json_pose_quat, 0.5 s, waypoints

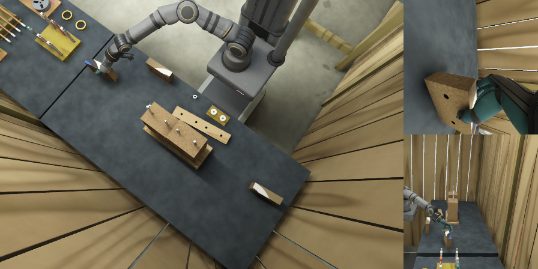R 499 -495 86, 10 -62 -78, 99 17 0, 30, tips 13 15 104, 18 58 105, 3 58 105. Base. Camera 665 227 1296, -16 -11 -98, -60 80 0
{"arm": {"position": [0.499, -0.495, 0.086], "rotation": [0.253, 0.608, 0.722, -0.214], "gripper": 0.030, "thumb": [0.013, 0.015, 0.104], "index": [0.018, 0.058, 0.105], "middle": [0.003, 0.058, 0.105]}, "base": [0.000, 0.000, 0.000]}

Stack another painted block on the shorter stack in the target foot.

{"arm": {"position": [0.482, -0.406, 0.155], "rotation": [0.028, 0.782, 0.619, -0.071], "gripper": 0.013, "thumb": [0.015, 0.038, 0.098], "index": [0.018, 0.046, 0.101], "middle": [0.004, 0.050, 0.102]}}
